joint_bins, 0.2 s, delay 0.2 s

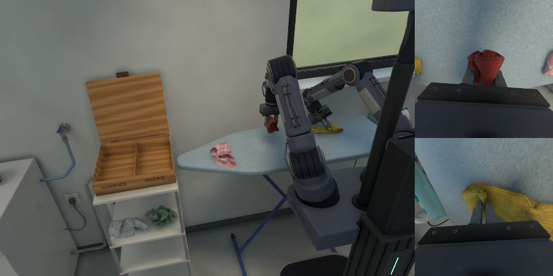R joints -27 62 -20 74 -34 73 45, 535 -175 907, -10 -57 -82, 16 80 -58, 6. L joints -19 34 -12 91 -15 59 17, 499 164 992, 0 0 -100, -1 100 0, 31. Torso joints 540. Base. Camera -713 662 1745, 84 -12 -53, -18 -98 -7

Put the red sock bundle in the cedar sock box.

128 128 128 128 128 129 128 49 128 128 128 128 128 128 128 69 128 128 128 128
